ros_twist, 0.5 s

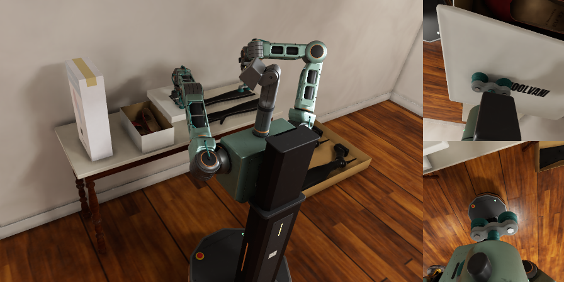R 409 -192 1111, 0 0 -100, 0 -100 0, 40. L 692 15 916, 0 1 -100, 100 0 0, 0. Camera -766 832 1942, 65 -47 -60, -54 -84 8

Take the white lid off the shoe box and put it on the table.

right_twist: {linear: {x: 0.000, y: 0.000, z: 0.000}, angular: {x: 0.00, y: 0.00, z: 0.00}}
right_gripper: {position: 0.040}
left_twist: {linear: {x: 0.001, y: -0.054, z: -0.173}, angular: {x: 0.00, y: 0.00, z: 0.00}}
left_gripper: {position: 0.000}
